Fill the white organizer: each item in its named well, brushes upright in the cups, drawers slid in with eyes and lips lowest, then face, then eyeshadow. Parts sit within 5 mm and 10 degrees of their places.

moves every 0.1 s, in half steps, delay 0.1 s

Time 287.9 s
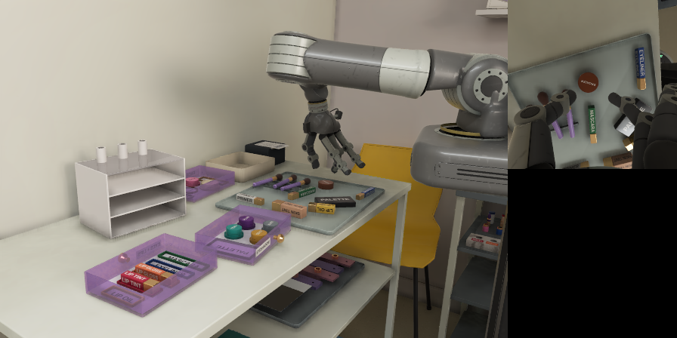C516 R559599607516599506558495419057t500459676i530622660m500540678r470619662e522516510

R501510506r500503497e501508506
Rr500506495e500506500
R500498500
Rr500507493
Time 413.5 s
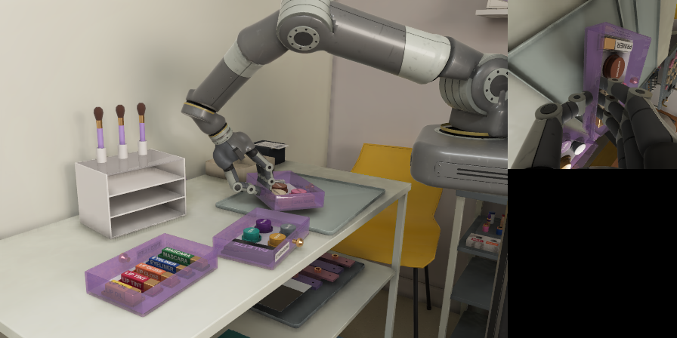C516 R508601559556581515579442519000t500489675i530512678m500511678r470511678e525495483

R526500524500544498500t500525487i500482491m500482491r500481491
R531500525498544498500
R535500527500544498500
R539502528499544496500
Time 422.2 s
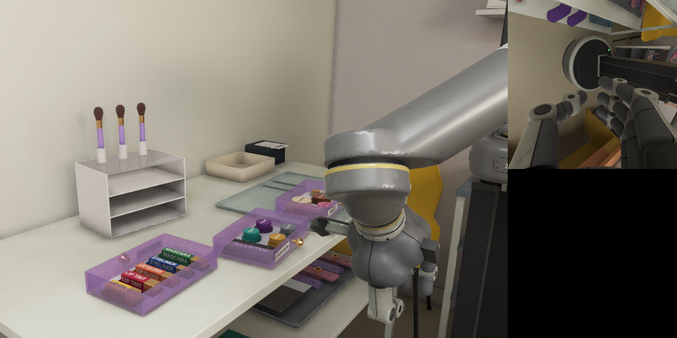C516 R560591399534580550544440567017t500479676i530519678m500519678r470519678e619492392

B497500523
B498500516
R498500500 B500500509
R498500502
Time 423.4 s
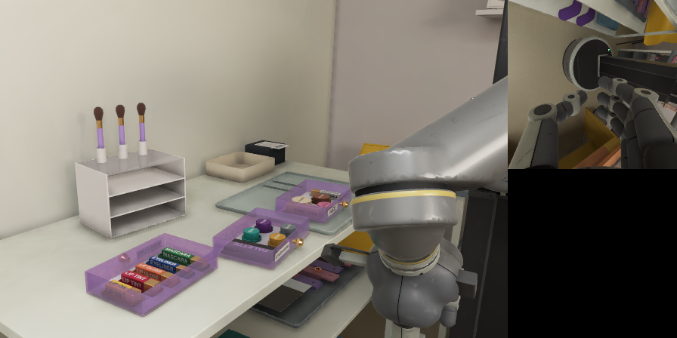C516 R553591373532580551541440569017t500479676i530519678m500519678r470519678e615491372

B557500501
B561500501
B564500501
B567500500
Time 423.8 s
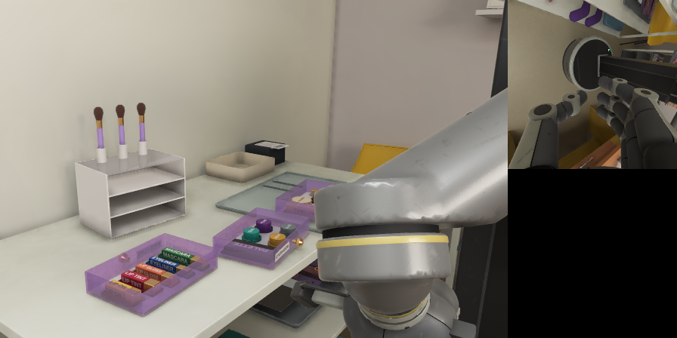C516 R543591352532580551541440569017t500479676i530519678m500519678r470519678e603492348

B569500500
B570500500
B571500500
B571500500
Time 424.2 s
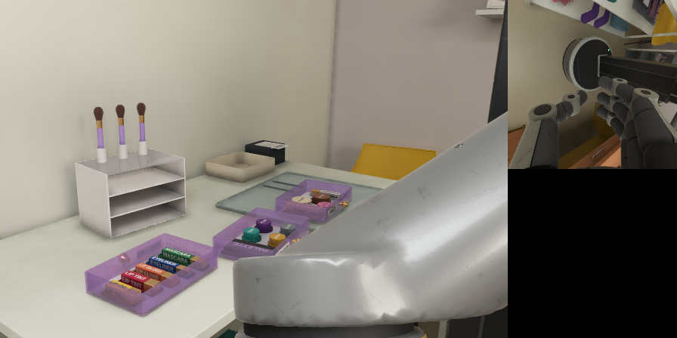C516 R529591324532580551541440569017t500479676i530519678m500519678r470519678e590492320

B570500501
B568500501
B566500500
R500500500 B563500500
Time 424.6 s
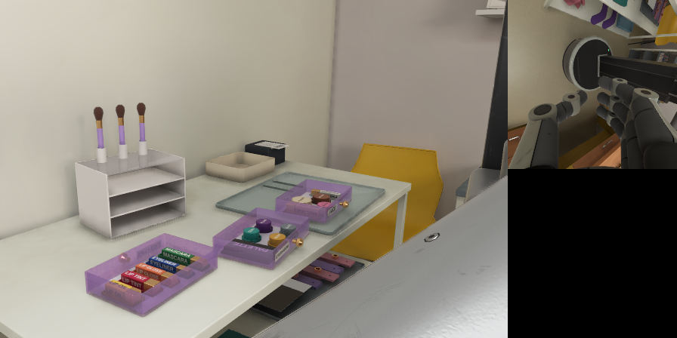C516 R514591294531580551541440569017t500479676i530519678m500519678r470519678e577492293

B559500500
B554500500
B549500500
B543500500
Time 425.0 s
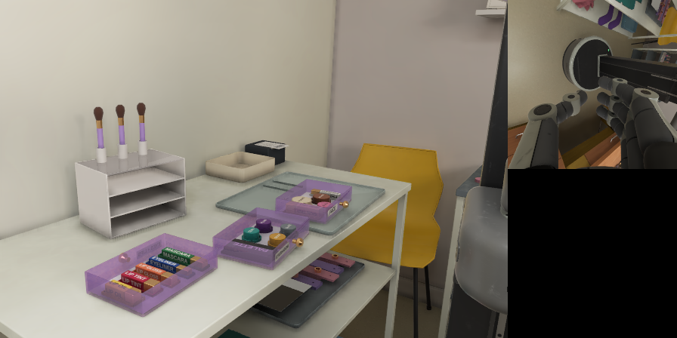C516 R504591273532580551541440569017t500479676i530519678m500519678r470519678e566492271

B537500500
B530500500
B523500500
B516500500
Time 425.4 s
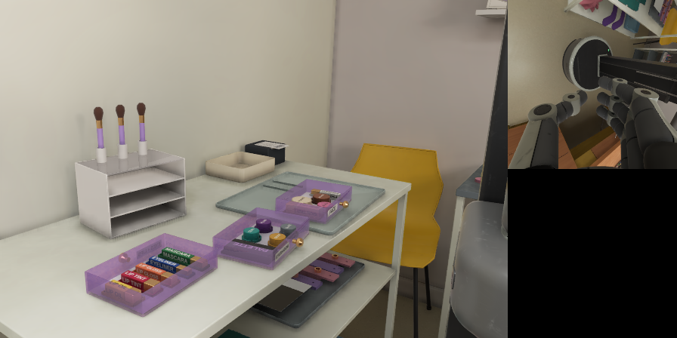C516 R499592262532580551541440569017t500479676i530519678m500519678r470519678e560492259

B509500500
B503500499
B500500494
B500500487
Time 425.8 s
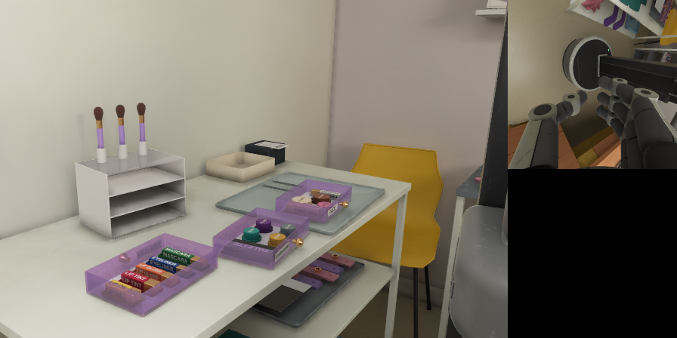C516 R498591261532580551541440569017t500479676i530519678m500519678r470519678e559492257

B502500481
B503500476
R498500500 B504500470
B504500464
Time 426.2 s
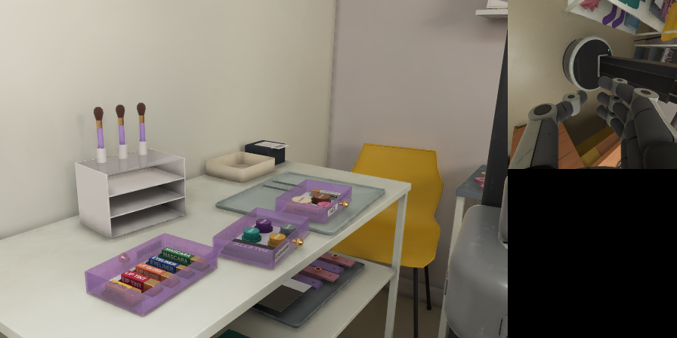C516 R490591267535580549546440566017t500479676i530519678m500519678r470519678e551492258

R498500502 B505500459
B505500454
B506500449
B506500444
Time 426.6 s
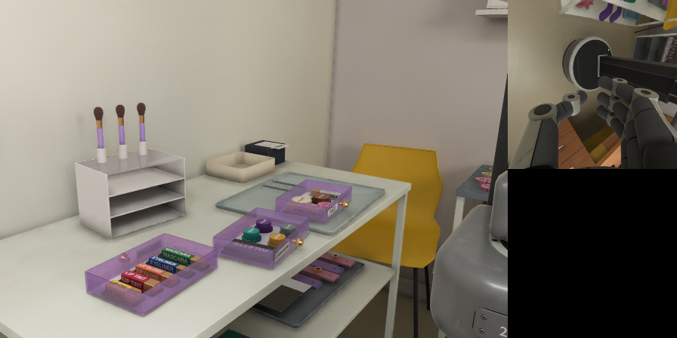C516 R477591279541580543555440559017t500479676i530519678m500519678r470519678e536492262

B507500439
B508499435
B508499432
B508499429
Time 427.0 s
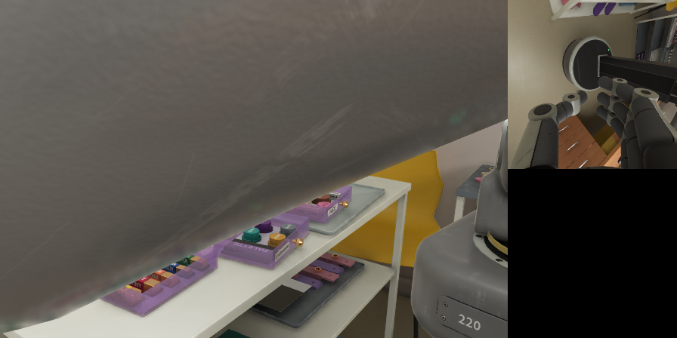C516 R460591302550580533566440545017t500479676i530519678m500519678r470519678e516492271

R500500502 B509499425
B509499423
B509499421
B509499419
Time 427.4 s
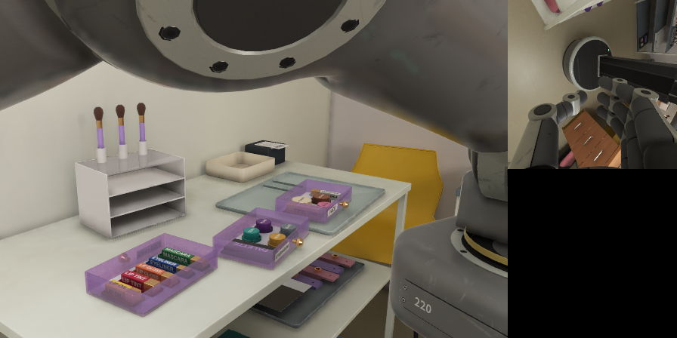C516 R449592327556580522574440530017t500479676i530519678m500519678r470519678e495492287

B510499417
B510499416
B510499416
B510499415
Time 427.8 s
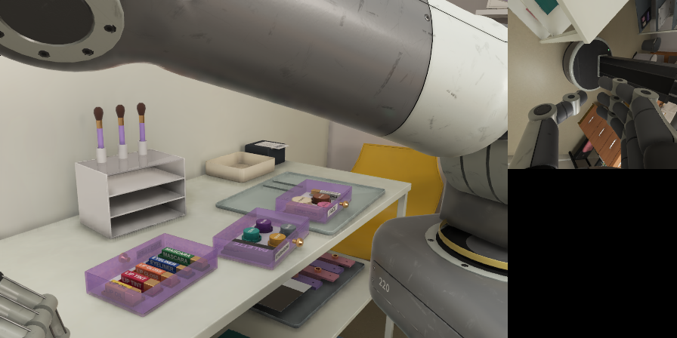C516 R442591364560580505580440508017t500479676i530519678m500519678r470519678e477492309

B509499416
B509499417
B509499419
B509499421
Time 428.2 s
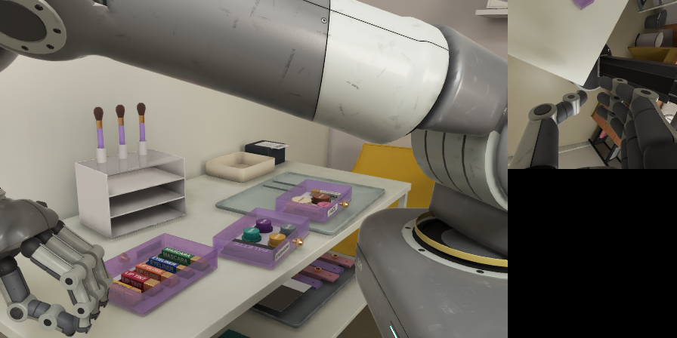C516 R445591393559580491579440490017t500479676i530519678m500519678r470519678e465492335

B509499422
B509499425
B508499428
B508499432
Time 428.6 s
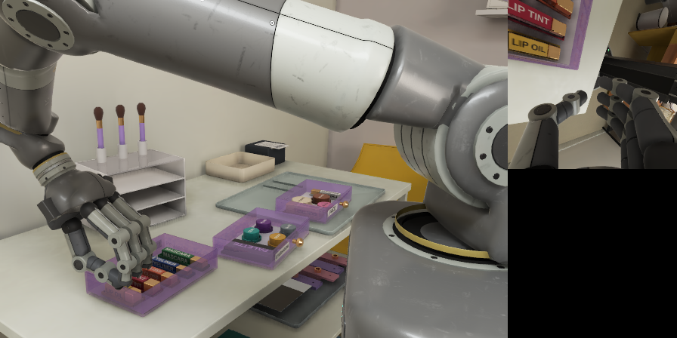C516 R455592424555580476574440470017t500479676i530519678m500519678r470519678e460492361

B507499436
B507499440
B506499445
B506499449
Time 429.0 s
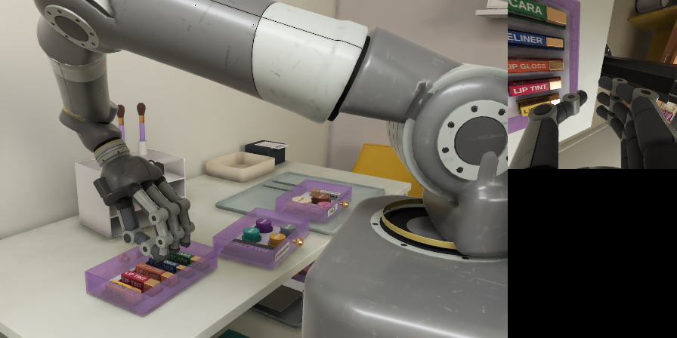C516 R466591442551580468568440458017t500479676i530519678m500519678r470519678e461492381

B505499454
B505499459
R500498498 B504499465
B503499471
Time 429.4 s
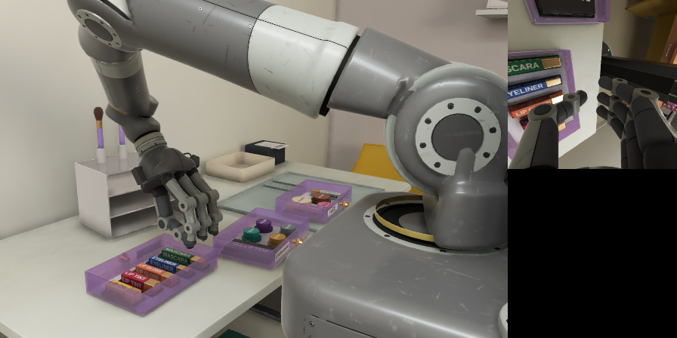C516 R476591455546580462563440450017t500479676i530519678m500519678r470519678e464492395

R498500498 B502499477
B502499482
B501499488
hold
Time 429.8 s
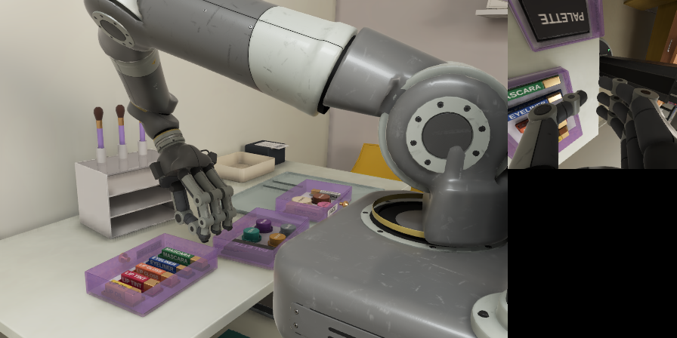C516 R481591460544580459560440447017t500479676i530519678m500519678r470519678e465492401

hold
hold
R500500500
hold
hold
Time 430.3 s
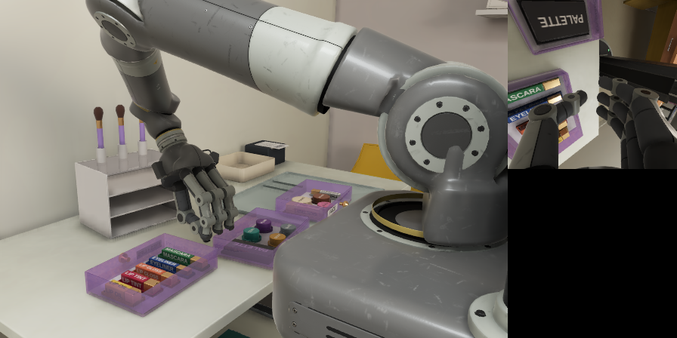C516 R481591460544580459560440446017t500479676i530519678m500519678r470519678e465492401

R479500506500498502500t500501500r500499500 B500500500
R454498514502496502500t500505498i500498499m500498499r500497499
R432498519503492504500t500502499i500499500m500499500r500499499
R417498524505490505500t500500501r500499500
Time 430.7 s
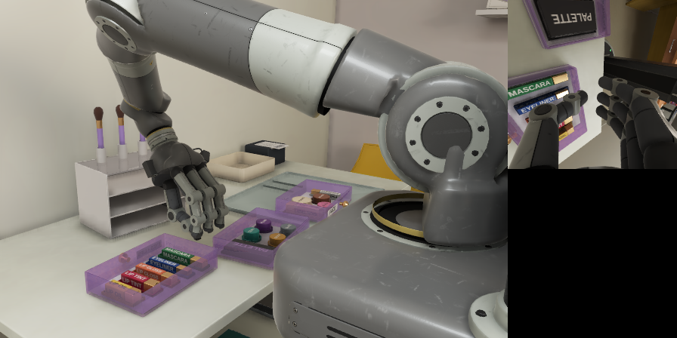C516 R472591463544581462562442448013t500481675i530518677m500518677r470518677e465494402

R407498528505488507500t500498501m500501501r500501501
R401500527506486509500
R405502526508486509500
R417506524507488507500
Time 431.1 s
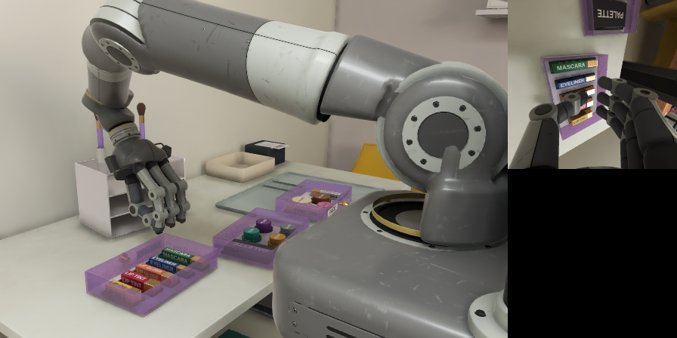C516 R451591469543585470570447452016t500480676i530518678m500519678r470519678e465501406

R438512518503492506500
R460514513501496504500
R479510508
R490504504502500502500
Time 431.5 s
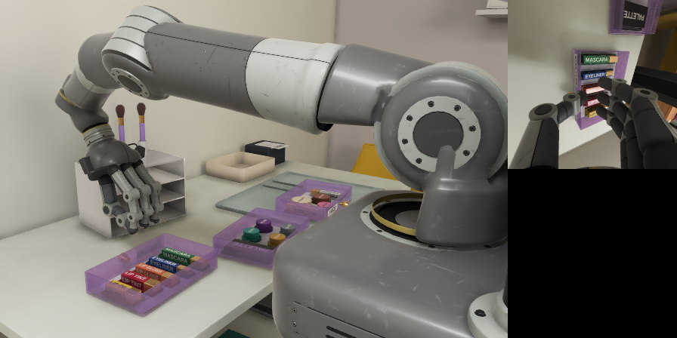C516 R441593472543586473573449454016t500479676i530518678m500519678r470519678e466509412

R496502503
hold
hold
hold
hold
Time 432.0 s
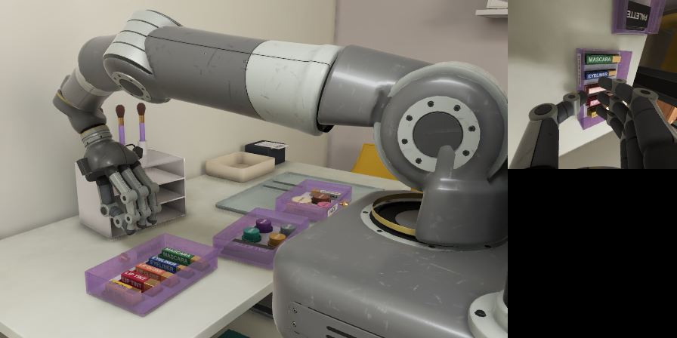C516 R441594472542587474573450454016t500479676i530518678m500519678r470519678e466510412

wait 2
R502522500500498500500
R502544498
R502558498
R500556500
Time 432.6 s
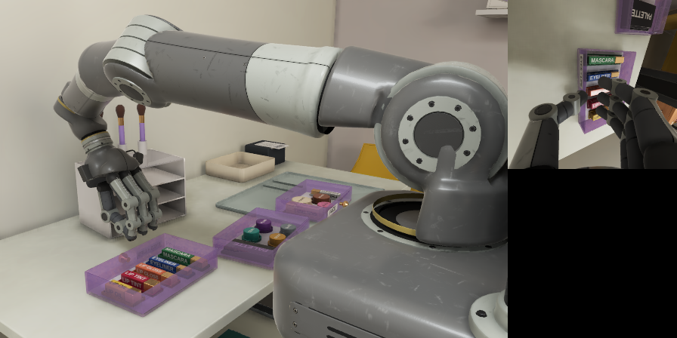C516 R441600472543587474574450455016t500479676i530518678m500519678r470519678e466514412

R502548500
R500534498t500504500i500497500m500496500r500495500
R498518498t500505500i500496500m500495500r500494500
Rt500505500i500496500m500495500r500494500
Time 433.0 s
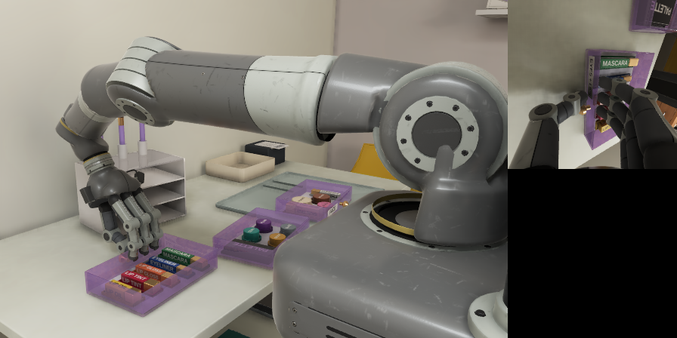C516 R441610472543587474574450455011t500482676i530516678m500516678r470516679e466519413

Rt500505500i500496501m500495500r500494500
R500500500t500505500i500496500m500495500r500494499
Rt500505500i500495500m500494500r500499499
R500502500498500500500t500501500i500494499m500499499
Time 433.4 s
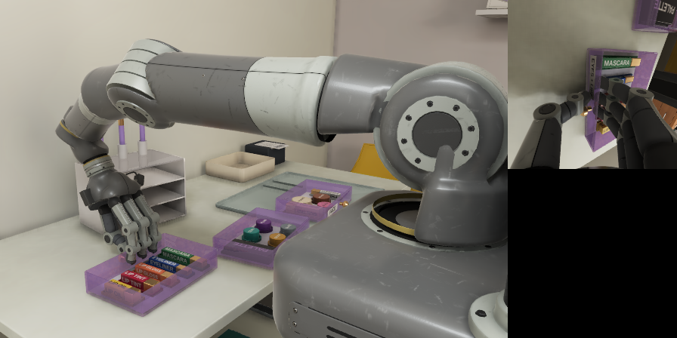C516 R441610472543587474574450454003t500486676i530513678m500512679r470512679e466519413

Rt500506497i500497498m500496498r500495498
Rt500517492i500491496m500490496r500488496
Rt500527485i500486493m500484493r500482493
Rt500529483i500484493m500483492r500482492
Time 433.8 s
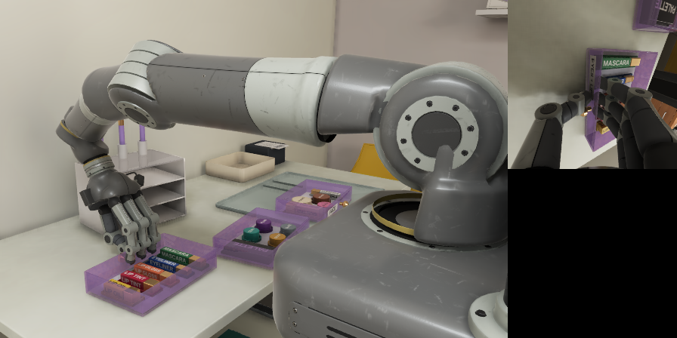C516 R441610472542587473574450455000t500488675i530511677m500510678r470510678e466519414

Rt500529483
R500496500500500498500
R500492500497500494500t500528484
R500490502496500490500
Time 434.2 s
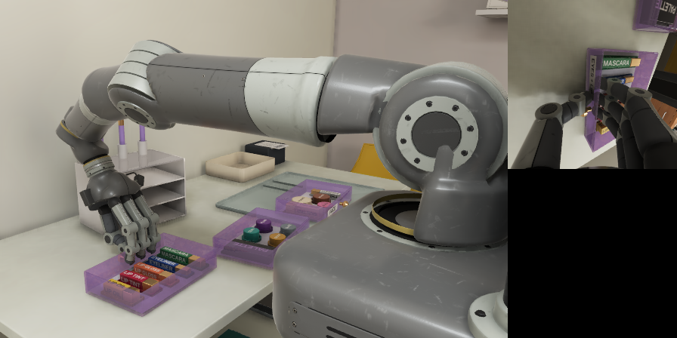C516 R441609472544585472573448455000t500488675i530511677m500510678r470510678e467520415

R498486502494500491500
R495472497497494492500
R495458493497486496500
R488454488498474500500
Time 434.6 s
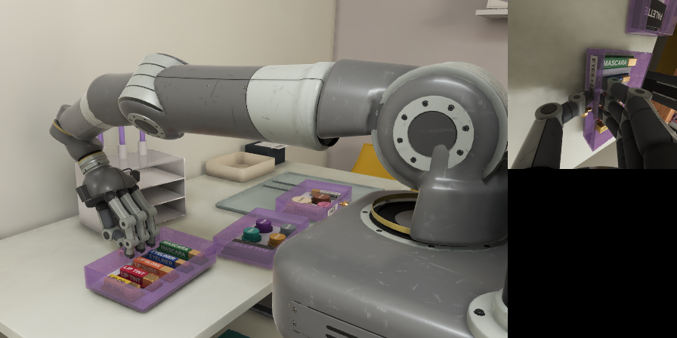C516 R440604472548584474573445460000t500489675i530511678m500511678r470510678e468522416

R484456490500464500500
R483464495500458500500
R485470496500458500500
R489478496498458500500
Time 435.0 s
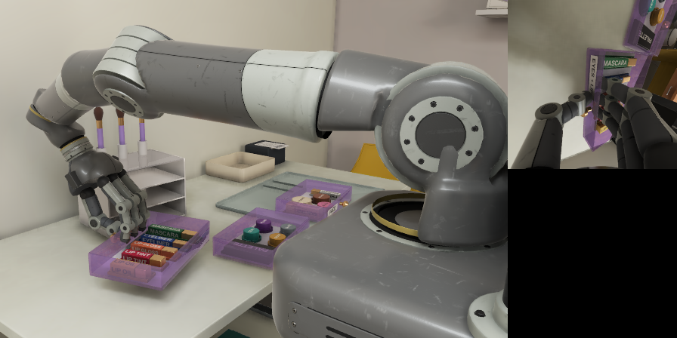C516 R436596471552585492584447486000t500489675i530511678m500511678r470510678e463513406

R491480495498456500500
R493484495500456500500
R495486495500458500500
R497488494500458500500
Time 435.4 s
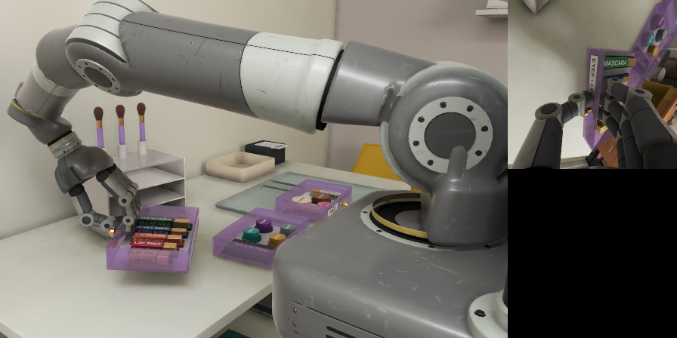C516 R435594471551585507585448511000t500489675i530511678m500511678r470510678e459503394

R501490496500458500500
R503490493500458500500
R505492493500458500500
R507492495500456500500
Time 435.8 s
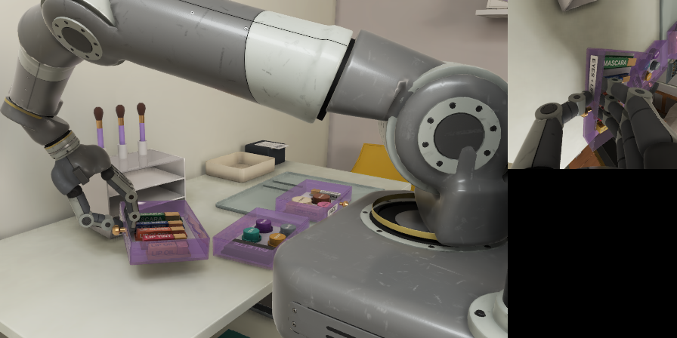C516 R435593470544586524576450541000t500489675i530511678m500511678r470510678e459493383

R509492494500456500500
R513492496500458500500
R515494495498460498500
R516494497498458498500
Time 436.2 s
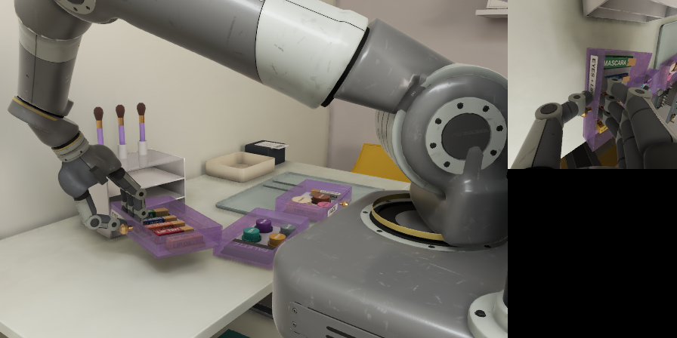C516 R437592469535587535562451561000t500489675i530511678m500511678r470510678e462481376

R518494499500458500500
R522494500500458500500
R523496502500458500500i500483492m500483492
R525496506500458498500
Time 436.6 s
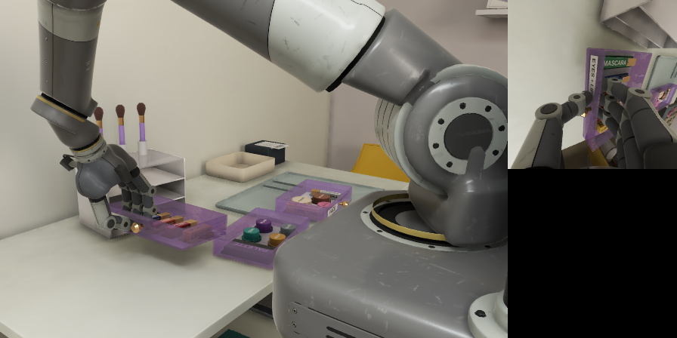C516 R442592470519588544536453580000t500489675i530511678m500511678r470510678e468470374

R525496506500458498500
R528496510500460500500
R530498511498460500500
R531498513498458498500
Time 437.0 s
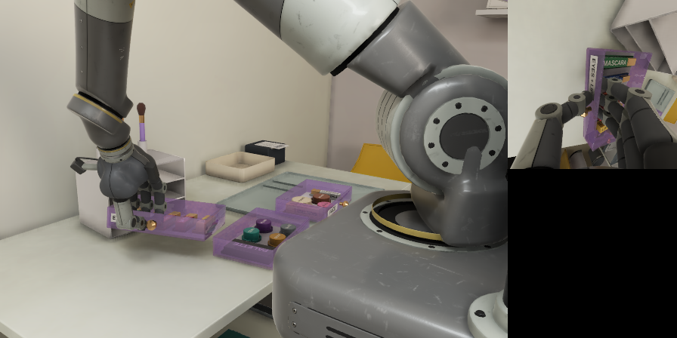C516 R448592472504589546509454588000t500489675i530511678m500511678r470510678e477460379

R531500517500458498500
R532500521500458498500
R532502523498458500500
R530502523498460500500
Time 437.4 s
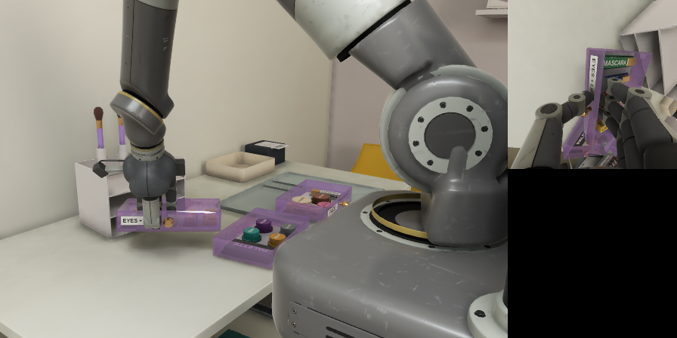C516 R453592476492590544484456588000t500489675i530511678m500511678r470510678e488453392

R529504526500464500500
R524506524500466500500
R526508524500468498500
R525508526500468500500
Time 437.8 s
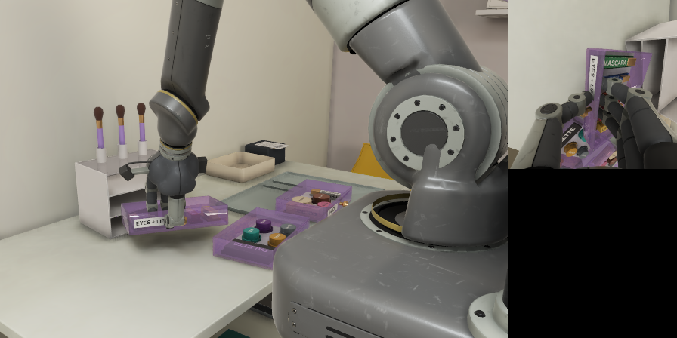C516 R459595481481590539460457581000t500489675i530511678m500511678r470510678e502450407

R522512525500468500500
R522518525500470500500
R522520521500472500500
R519518515500476500500
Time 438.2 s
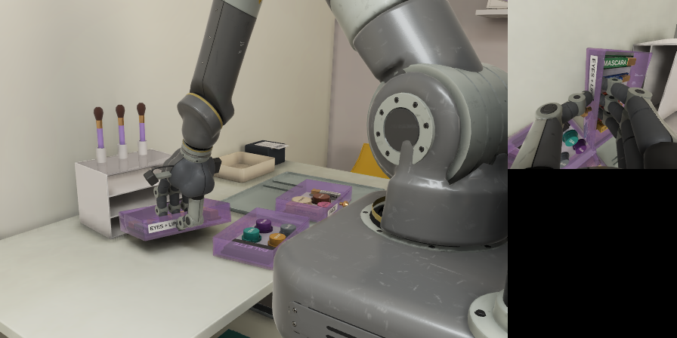C516 R464599486474591532442458570000t500489675i530511678m500511678r470510678e516453422

R512512508500484502500
R505506503502492502500
hold
hold
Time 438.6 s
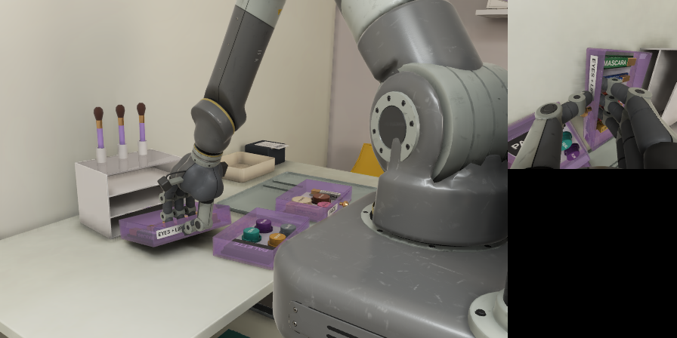C516 R465601487471591530437458565000t500489675i530511678m500511678r470510678e522455427

R502498500502500502500
Rt500527485r500482492
hold
hold
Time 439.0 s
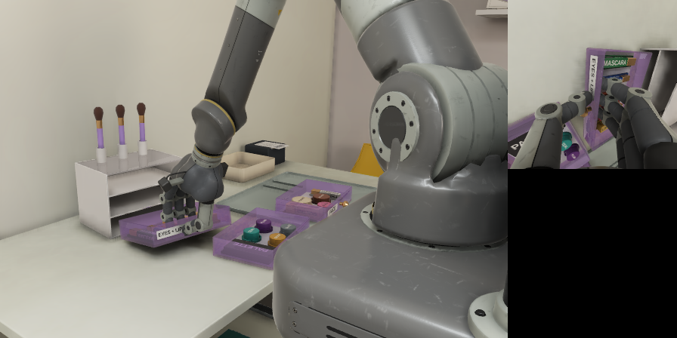C516 R465601487471591530437458565000t500489675i530511678m500511678r470510678e522455427

hold
hold
R495500505504500501500
R489502510506500501500
R488506512508498501500
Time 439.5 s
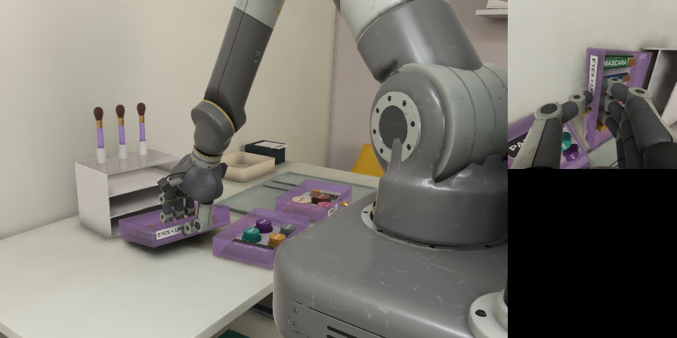C516 R463602489470590532437457564000t500489675i530511678m500511678r470510678e520456427

R490506512508498501500
R489502510
R488498510
R491496510
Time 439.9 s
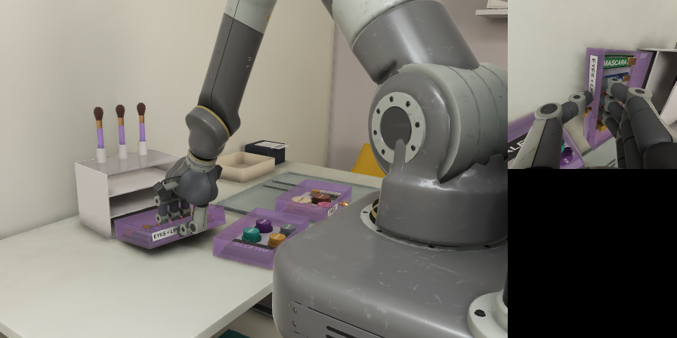C516 R461603491470589533436455563000t500489675i530511678m500511678r470510679e516458427

R493496507502500502500
R495496505
R496496503
R496494499
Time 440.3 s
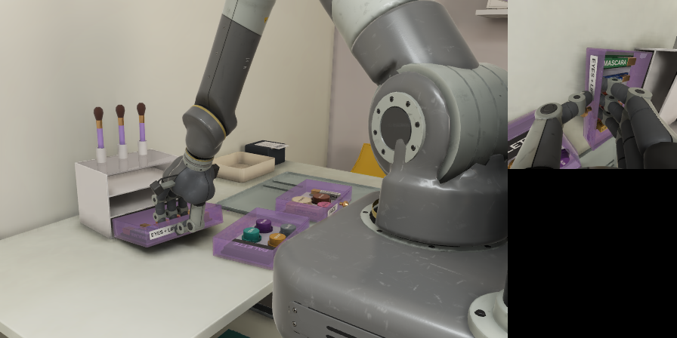C516 R460603492470589533436455563000t500489675i530511678m500511678r470510679e516458427

R495490497
R495488495
R495490495
hold
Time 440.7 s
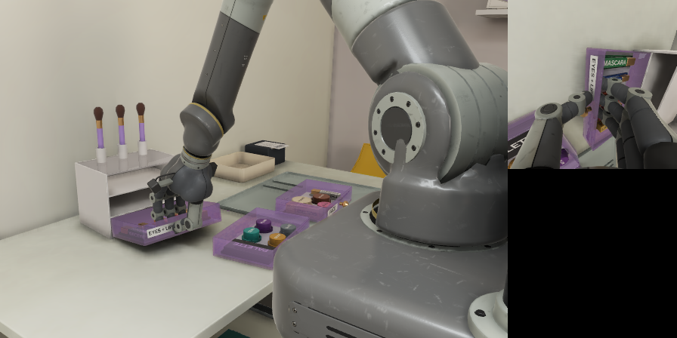C516 R459602491470589533436455563000t500489675i530511678m500511678r470510679e515458426

R496496501505500503500
R494502503507500507500
R493510505508500509500m500482492r500481491
R493514509510498509500
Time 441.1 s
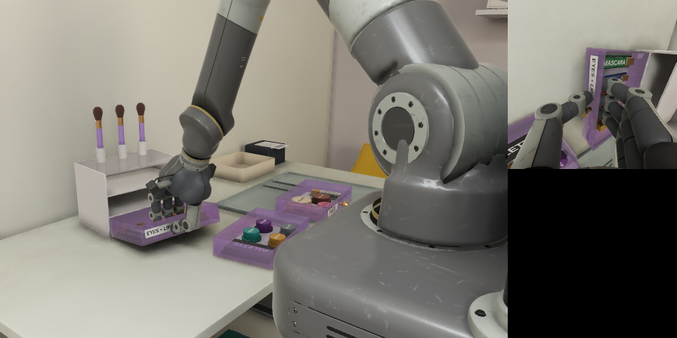C516 R457603492468588536438452562000t500489675i530511678m500511678r470510679e513459426

R494516513512498510500
R494514515512496510500
R497514519512494510500
R499510518
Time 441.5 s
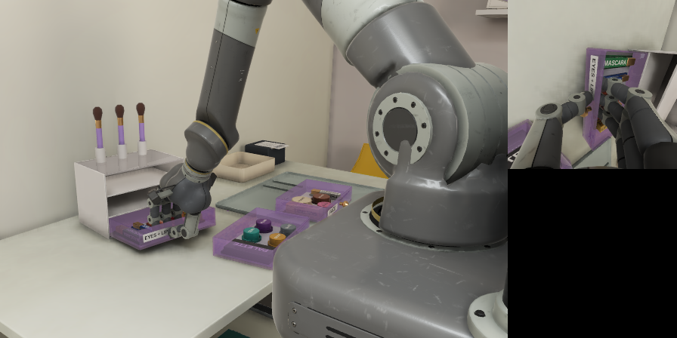C516 R456607496460582541440443556000t500489675i530511678m500511678r470510679e509463428

R500506512505496505500
R499500506
hold
hold
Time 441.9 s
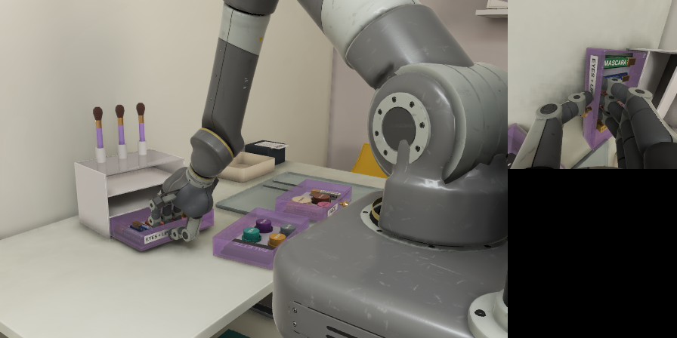C516 R456608497459581541440442554000t500489675i530511678m500511678r470510679e510465430

hold
R502498500
hold
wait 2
R491496508t500526486m500482491r500481490
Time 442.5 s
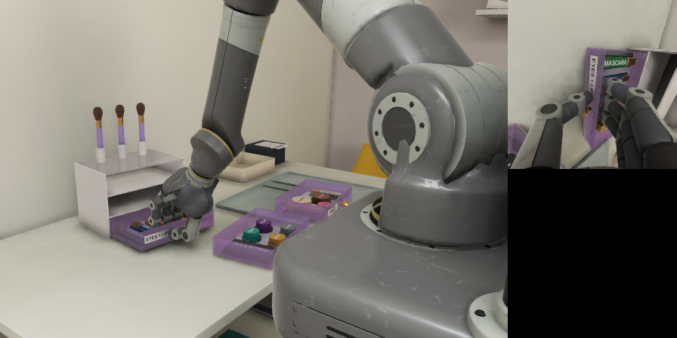C516 R456608497459581541440442554000t500489675i530511678m500511678r470510679e510465430

R481498517
R472498525502502502500
R466498530
R463496533
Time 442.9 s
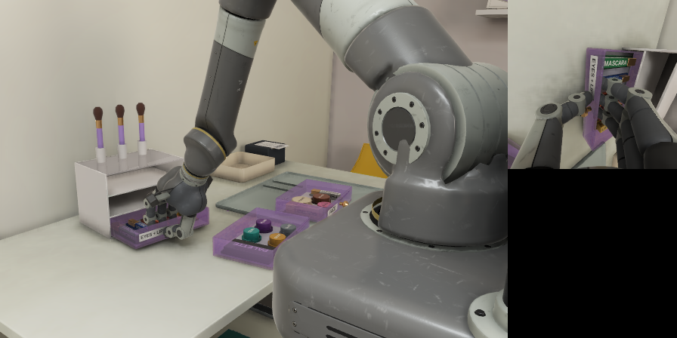C516 R450608502459581542440442555000t500488675i530511678m500511678r470510678e509468432

R465498532504502501500
R470498527
R475498520502500502500t500520490i500487494m500486494r500486493
R486498513t500507497i500495498m500495498r500495498
